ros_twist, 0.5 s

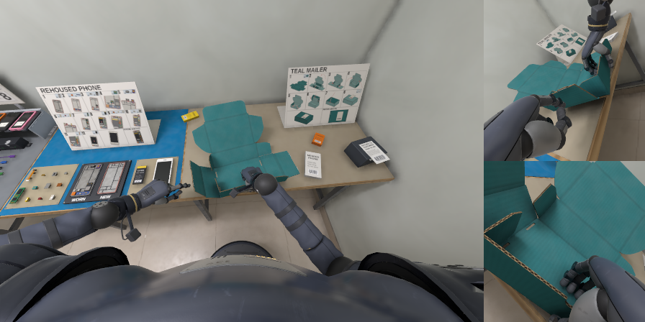R 425 -19 839, -1 0 -100, 94 35 -1, 42, tips 15 19 124, 21 78 125, 4 74 125, -12 71 121, -27 73 109. L 340 264 905, 25 -23 -94, -70 63 -34, 0, tips 33 -77 96, 28 -110 121, 5 -40 65, -10 -38 59, -22 -37 55. Base. Head 1 57. Camera 118 2 1508, 54 1 -84, 2 -100 0

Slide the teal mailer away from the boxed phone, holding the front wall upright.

right_twist: {linear: {x: 0.000, y: 0.000, z: 0.000}, angular: {x: 0.00, y: 0.00, z: 0.00}}
right_gripper: {position: 0.026}
right_thumb: {thumb_x: 0.000, thumb_y: 0.000, thumb_z: 0.000}
right_index: {index_x: 0.000, index_y: 0.000, index_z: 0.000}
right_middle: {middle_x: 0.000, middle_y: 0.000, middle_z: 0.000}
right_ring: {ring_x: 0.000, ring_y: 0.000, ring_z: 0.000}
right_little: {little_x: 0.000, little_y: 0.000, little_z: 0.000}
left_twist: {linear: {x: 0.000, y: 0.000, z: 0.000}, angular: {x: 0.00, y: 0.00, z: 0.00}}
left_gripper: {position: 0.096}
left_thumb: {thumb_x: -0.033, thumb_y: 0.163, thumb_z: 0.047}
left_index: {index_x: -0.013, index_y: 0.010, index_z: 0.005}
left_middle: {middle_x: -0.002, middle_y: -0.127, middle_z: 0.117}
left_ring: {ring_x: -0.002, ring_y: -0.124, ring_z: 0.126}
left_little: {little_x: -0.014, little_y: -0.119, little_z: 0.102}
cmd_vel: {linear: {x: 0.000, y: 0.000}, angular: {z: 0.000}}
head: {pan: 0.00, tilt: 0.00}
